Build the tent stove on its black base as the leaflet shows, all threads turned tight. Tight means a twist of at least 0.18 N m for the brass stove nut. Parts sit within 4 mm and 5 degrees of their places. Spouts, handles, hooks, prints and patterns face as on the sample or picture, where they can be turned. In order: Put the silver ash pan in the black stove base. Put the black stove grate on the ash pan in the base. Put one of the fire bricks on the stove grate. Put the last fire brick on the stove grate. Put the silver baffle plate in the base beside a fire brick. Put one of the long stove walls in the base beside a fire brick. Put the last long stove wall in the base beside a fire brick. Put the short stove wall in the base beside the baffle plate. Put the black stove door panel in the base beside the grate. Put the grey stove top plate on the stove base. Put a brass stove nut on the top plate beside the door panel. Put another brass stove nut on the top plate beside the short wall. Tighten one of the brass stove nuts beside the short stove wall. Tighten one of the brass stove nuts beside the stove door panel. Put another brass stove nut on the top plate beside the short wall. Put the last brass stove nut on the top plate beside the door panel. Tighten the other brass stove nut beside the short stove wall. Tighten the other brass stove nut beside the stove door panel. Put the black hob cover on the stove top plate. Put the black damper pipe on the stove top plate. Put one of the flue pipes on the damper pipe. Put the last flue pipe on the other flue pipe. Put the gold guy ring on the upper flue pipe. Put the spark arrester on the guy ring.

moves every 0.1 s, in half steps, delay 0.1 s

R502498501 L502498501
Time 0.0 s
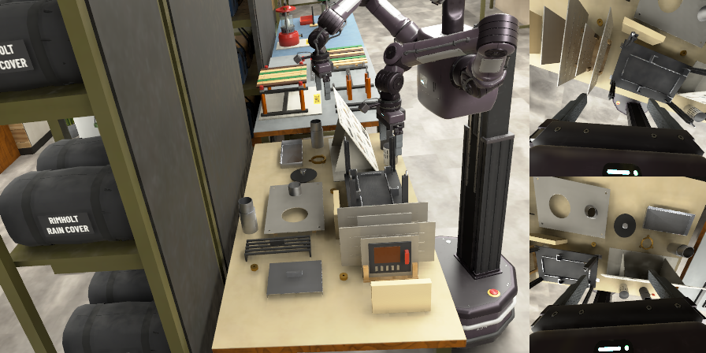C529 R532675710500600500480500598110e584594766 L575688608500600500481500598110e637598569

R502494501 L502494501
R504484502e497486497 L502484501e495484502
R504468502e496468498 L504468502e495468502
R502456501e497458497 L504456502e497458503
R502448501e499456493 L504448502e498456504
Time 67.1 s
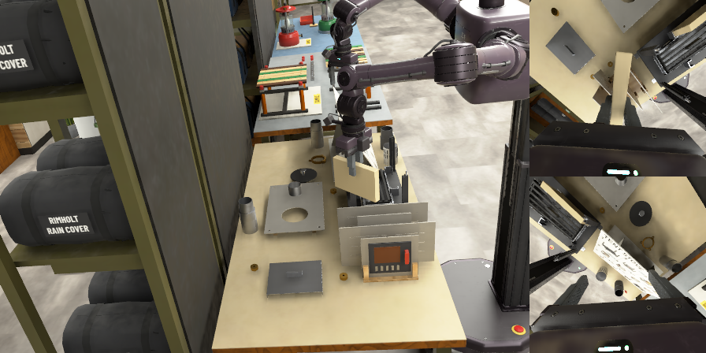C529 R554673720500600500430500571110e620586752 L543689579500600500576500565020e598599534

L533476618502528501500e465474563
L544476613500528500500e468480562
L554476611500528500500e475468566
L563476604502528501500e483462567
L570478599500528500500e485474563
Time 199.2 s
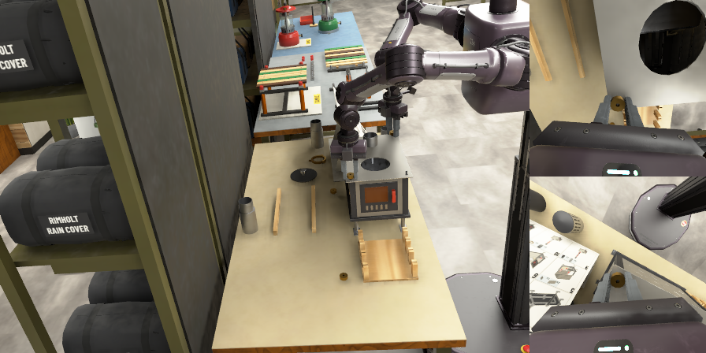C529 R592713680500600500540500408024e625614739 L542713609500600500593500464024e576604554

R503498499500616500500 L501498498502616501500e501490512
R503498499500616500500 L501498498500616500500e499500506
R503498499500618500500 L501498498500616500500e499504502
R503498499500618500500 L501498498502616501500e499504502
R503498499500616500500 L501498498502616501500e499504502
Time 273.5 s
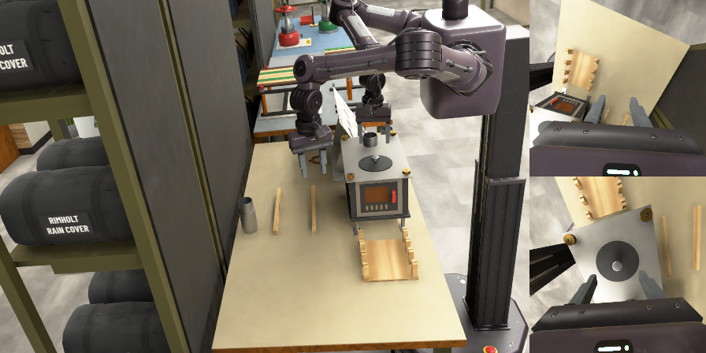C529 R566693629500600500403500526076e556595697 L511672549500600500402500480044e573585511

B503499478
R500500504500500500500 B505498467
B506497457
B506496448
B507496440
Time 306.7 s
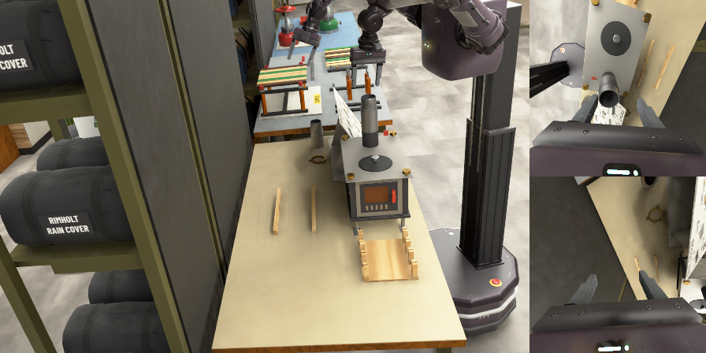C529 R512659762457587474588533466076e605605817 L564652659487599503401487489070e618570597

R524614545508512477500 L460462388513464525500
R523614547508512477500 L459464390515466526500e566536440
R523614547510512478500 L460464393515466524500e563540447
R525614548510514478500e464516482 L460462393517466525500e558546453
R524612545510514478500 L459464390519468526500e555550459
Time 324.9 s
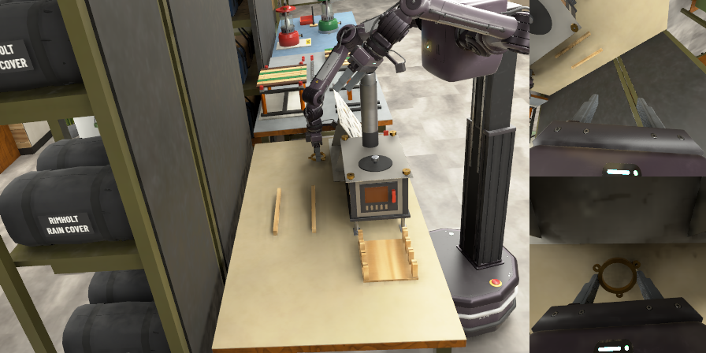C529 R522761751500600500504500400067e570640777 L538628590434574511450467420070e654598567

R504380495500492500500
R508378492500492500500
R509376489501492498500
R512376483499492497500
R514378478498492499500
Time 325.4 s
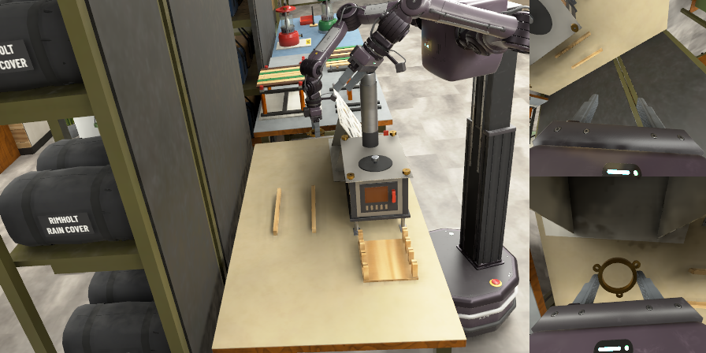C529 R523730749499600500511501401067e573620789 L538628591434574511450467420070e654597567

R518380473501492498500e507442505
R522382466501492498500
R524384456500492500500e500438485
R530392448500492500500e502424477
R536398437501492498500e500420465
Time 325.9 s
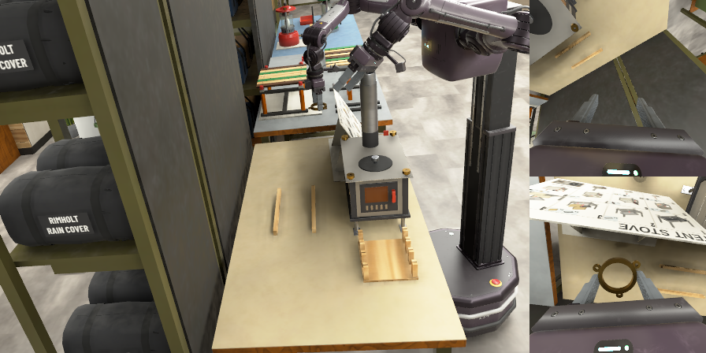C529 R528697740499600500518500402067e576604792 L538628591434574511450467420070e654597567

R542406429501492498500e499428458
R545414424501492498500e500428450
R546418420500492500500e505430445
R547418418500492500500e511432441
R547420418498490499500e517430437
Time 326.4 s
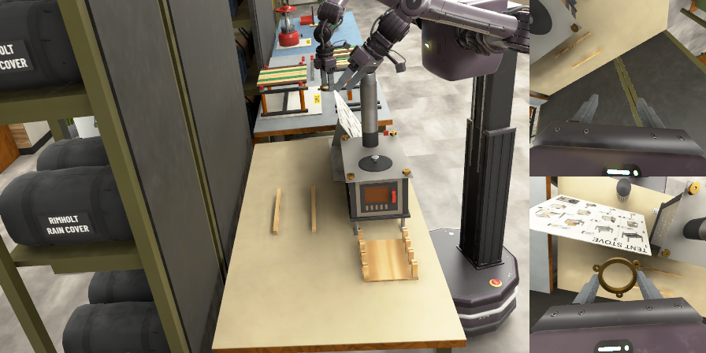C529 R538673722500600501525501403067e578583781 L538628590434574511450467420070e654597567

R546420420498490499500e519436436
R546418422500492500500e525438434
R546418420500492500500e528444432
R546420420498492499500e532450433
R546422420498492499500e540452430
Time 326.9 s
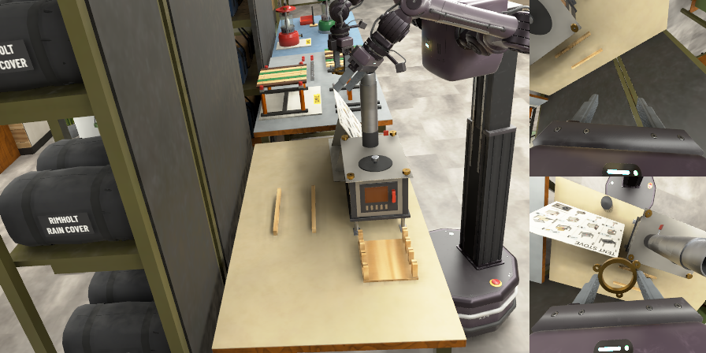C529 R552648697499600501534501406067e585565764 L538628590434574511450467420070e654597567

R549426419500492500500e539460426
R550436417500492500500e531474424
R545470424498494499500e514492434
R536508437498494499500
R523538462498494499500
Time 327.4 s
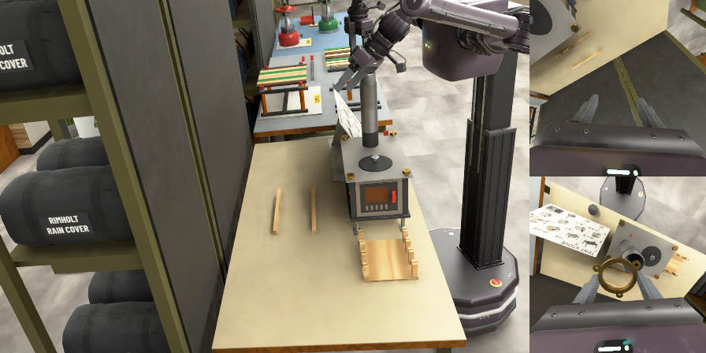C529 R565632673500600500541501409067e594556746 L538628590434574511450467420070e654597567

R510550487498496499500
R504532502
R503508503
hold
hold
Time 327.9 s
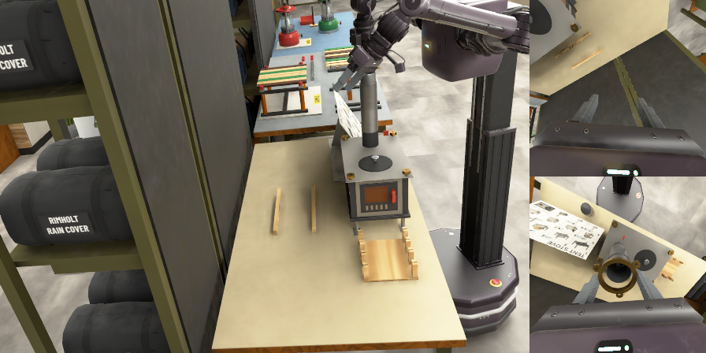C529 R568640668500600500544500410067e590559742 L537628591434574511450467420070e654597567

hold
hold
R499500506
hold
R500498504
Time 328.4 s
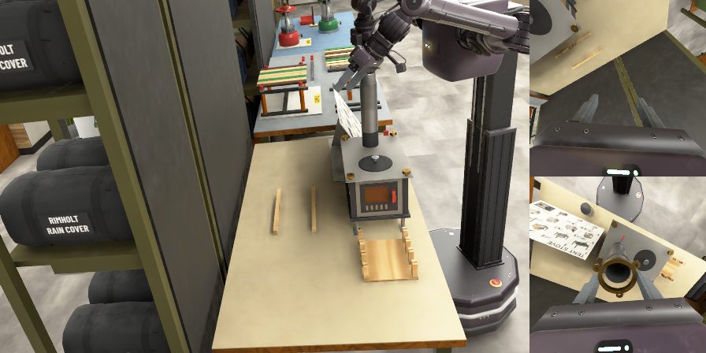C529 R568640667500600500544500410067e590559742 L538628590434574511450467420070e654597567

hold
R503498503
hold
R503500503
R504504502
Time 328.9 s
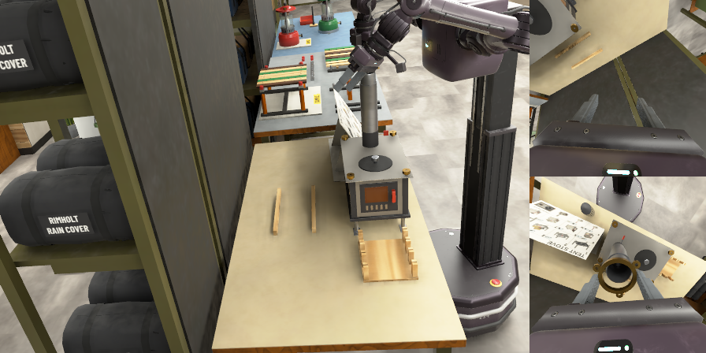C529 R568640668500600500544500410067e590559742 L538628590434574511450467420070e654597567

R504508500
R504512500
R504516502
R505518504
R503514503
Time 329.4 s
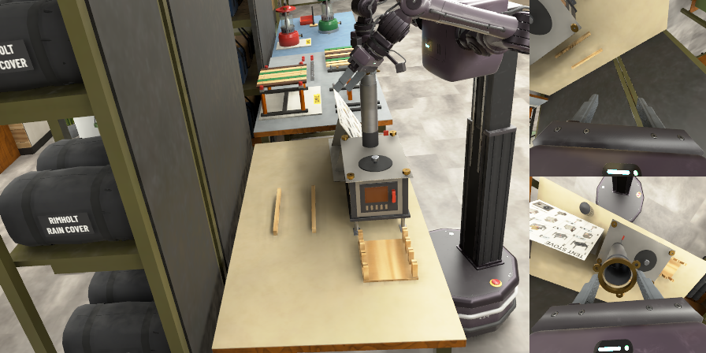C529 R568643667500600500544500410067e588561741 L538628590434574511450467420070e654597567

hold
hold
R503498503
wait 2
R503510503
R503522503
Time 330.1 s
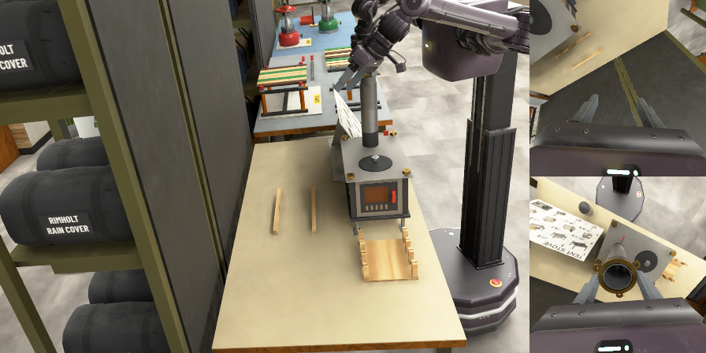C529 R568646667500600500544500410067e587561742 L538628590434574511450467420070e654597567

R501524503
R500520504
R503518503
R503516503
R503508503
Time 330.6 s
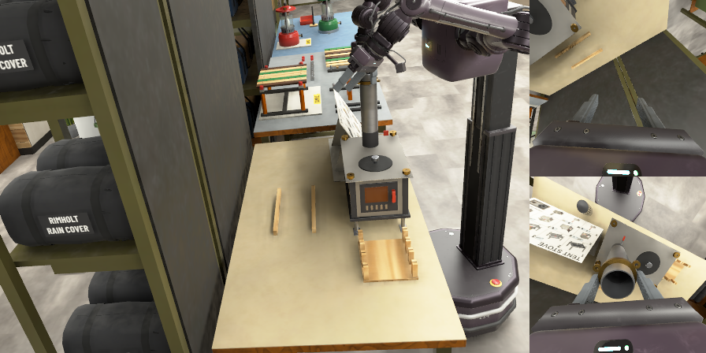C529 R568652667500600500544500410067e584564741 L538628590434574511450467420070e654597567

hold
hold
R503500503500500500517
hold
hold
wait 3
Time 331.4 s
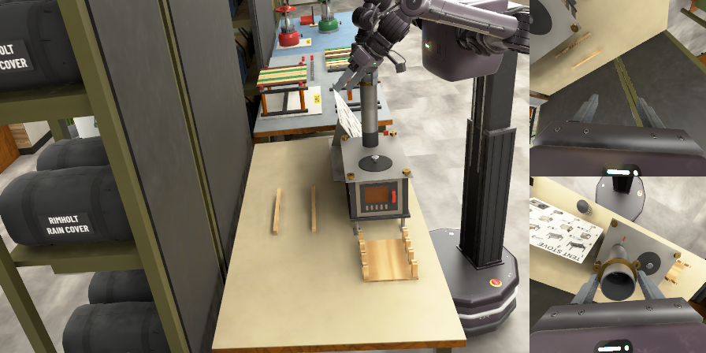C529 R568653667500600500544500410071e584565741 L538628590434574511450467420070e654597567

hold
hold
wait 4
R504476502
R504450502
R505428504500502500500
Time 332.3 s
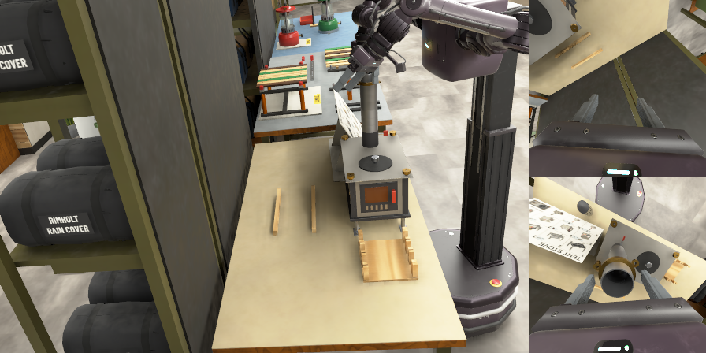C529 R568651667500600500544500410084e585564741 L538628590434574511450467420070e654597567

R509422509500506500500
R522442519500510500500e528474510
R537476530500512500500
R551526538500514500500
R558566543500516500500
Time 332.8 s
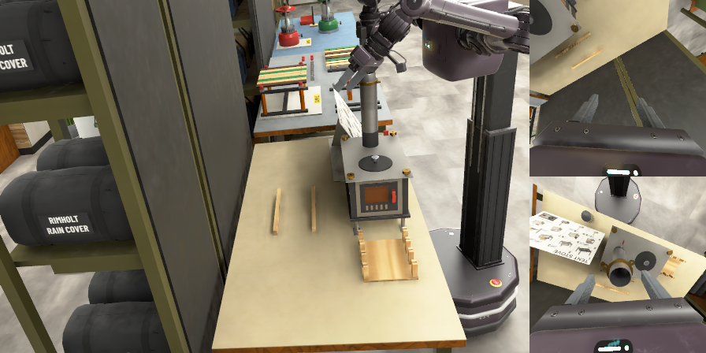C529 R574636671500600500536500407084e591557746 L538628590434574511450467420070e654597567

R557588545500518500500
R555596544500518500500
R554600541500518500500e463540510
R550602544500520500500e465540504
R544602548500520500500e464544502
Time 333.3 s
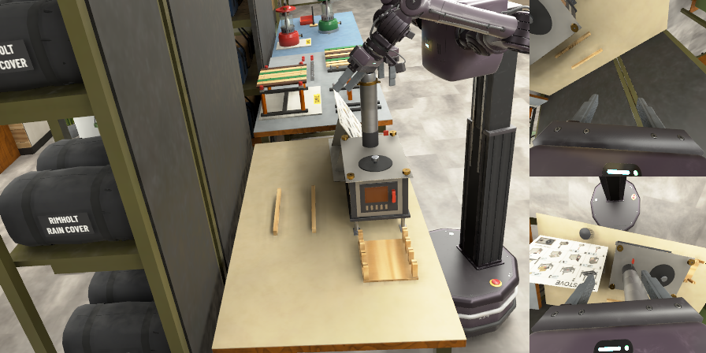C529 R589663683499600500519500402084e581567754 L538628590434574511450467420070e654597567

R538600552500520500500e465548500
R530600555500520500500e465552500
R524602559500518500500e466556498
R522602560500518500500e465562500
R516600562500520500500e469564506
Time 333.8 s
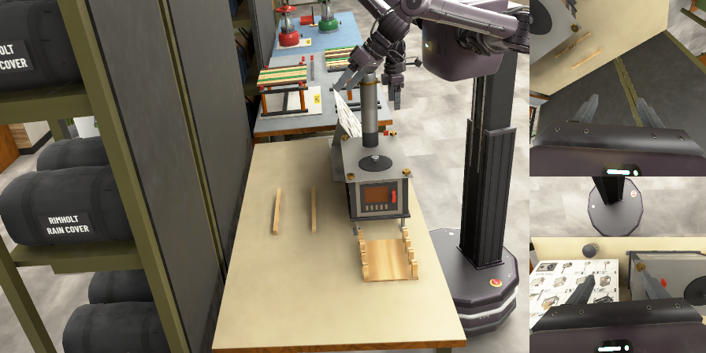C529 R598692698500600500500500400084e571581754 L538628590434574511450467420070e654597567

R511600564500520500500
R506598566500518500500e473600547
R501598566497518501500e483632587
R501600568499520502500e506644605
R501598566499518502500e532632610
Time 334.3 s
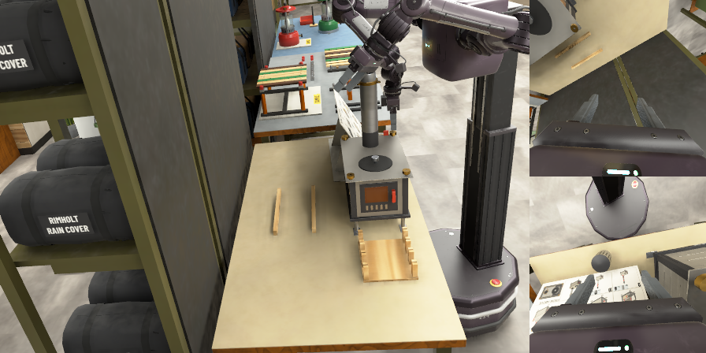C529 R599720715500600500481500402084e564608765 L538628590434574511450467420070e654597567

R503592558500518500500e550612605
R503574547500514500500e549574576
R503554532499510502500e541548551
R500528515499506502500e526528525
R500508504
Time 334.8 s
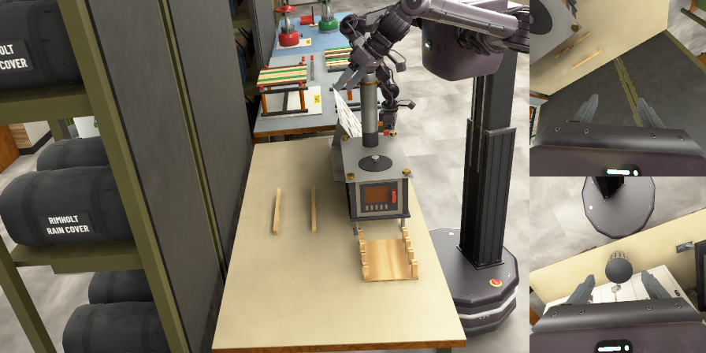C529 R599740728500600500469500405084e575634789 L538628591434574511450467420070e654597567

R500500500500500500500
hold
R503502499
R502518495
R501536492
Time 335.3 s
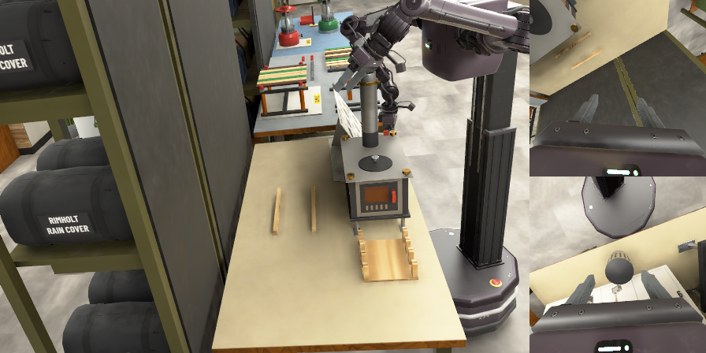C529 R599742728500600500468500405084e576636790 L538628590434574511450467420070e654597567

R500550496
R500560500
R502562501e513540495
R503560503e518540499
R501550503
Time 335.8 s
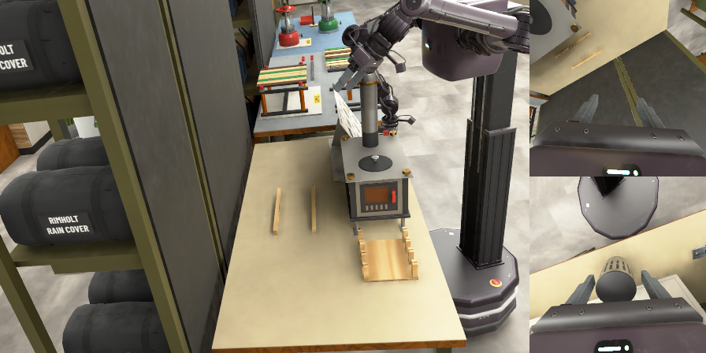C529 R599756727500600501468501405084e577644786 L538628590434574511450467420070e654597567

R502536501
R502518501
hold
hold
R501500503500500500460
R501500503500500500460
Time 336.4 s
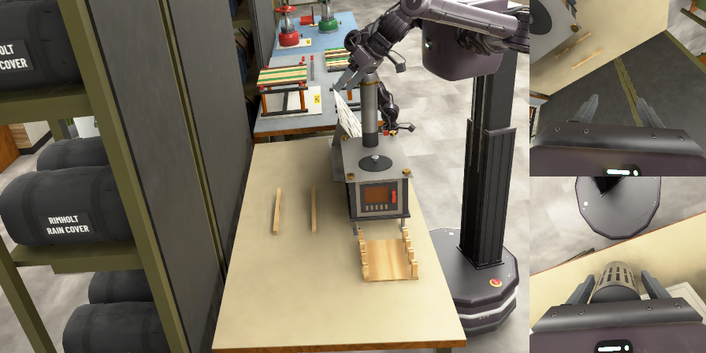C529 R599765727500600500468500405084e578649785 L538628590434574511450467420070e654597567

R502498501499500502460
hold
R501500503500500500460
R501500503500500500460
R499500502500500500490
R501500503500500500490
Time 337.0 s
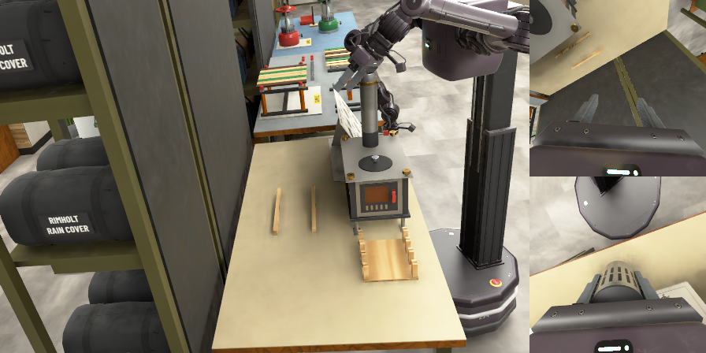C529 R599765727500600500468500405059e578649785 L538628590434574511450467420070e654597567

R501500503500500500490
R502500501
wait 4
R502476501
R500450500
R497422501500496500500
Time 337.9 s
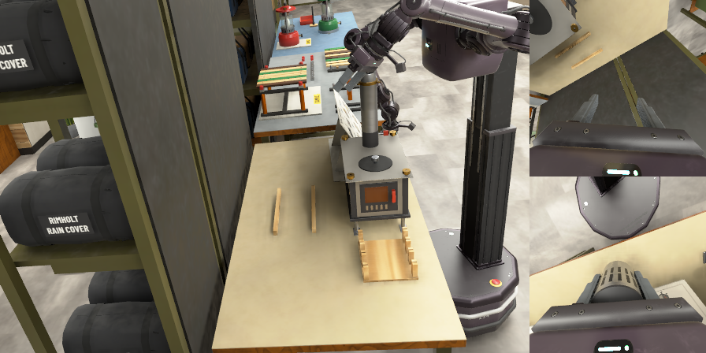C529 R599761727500600500468500405059e578648785 L538628590434574511450467420070e654597567

R496398498500492500500
R490386493500490500500e483444508
R485384489500488500500e479440497
R478382486501488498500e481438494
R471384481503490499500e476434485
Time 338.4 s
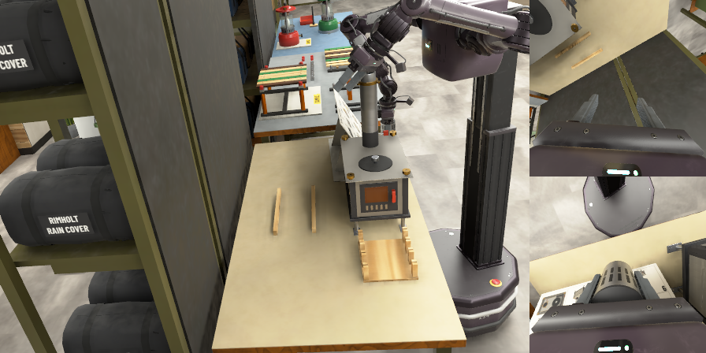C529 R596732724500600499477499403059e575635790 L538628591434574511450467420070e654597567

R467388476502490501500e472414474
R461390474500490500500e478394471
R458392471501490498500e489384475
R457394468500490500500e501384472
R456394465500490500500e513388471
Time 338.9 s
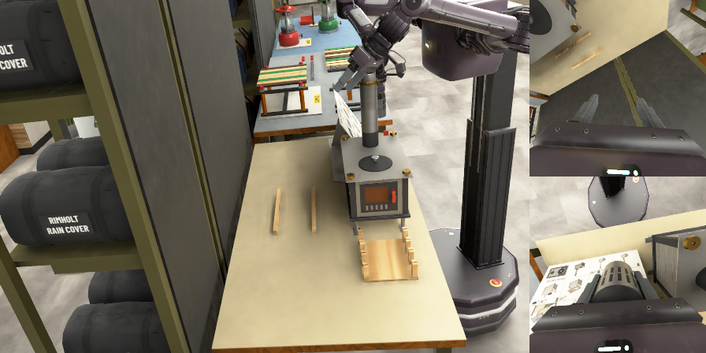C529 R585701717500600500486500401059e570609784 L538628590434574511450467420070e654597567

R455394463500490500500e520400474
R459394460500490500500e523414473
R465394456500488500500e527418468
R472396455500488500500e531422465
R475394452500490500500e535426461
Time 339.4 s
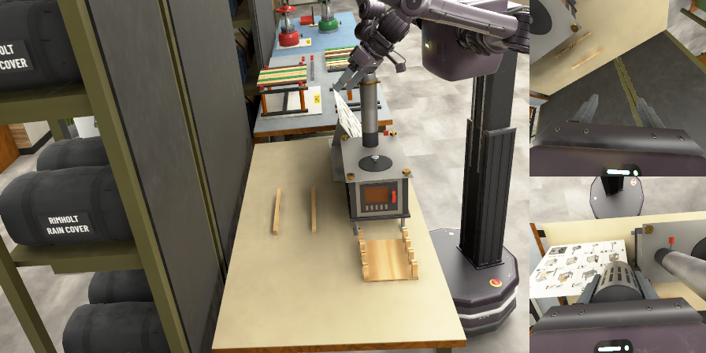C529 R574674706500600500495500400059e576582777 L538628590434574511450467420070e654597567

R481394450498490499500e538430453
R486394448498490499500e544430450
R491394446500490500500e540440443
R496396444500490500500e545446437
R501400439500490500500e555446430
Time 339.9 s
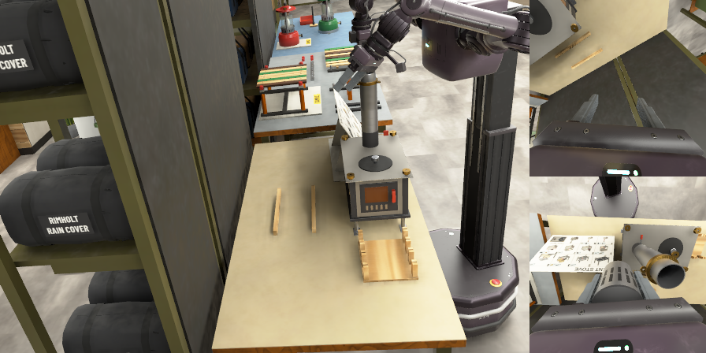C529 R569642690500600500507500400059e588562764 L538628590434574511450467420070e654597567

R502406435500490500500e553456425
R502426435500492500500e538472425
R503458440500492500500e522488431
R501512452500492500500e493508451
R500558470497494501500e466524472
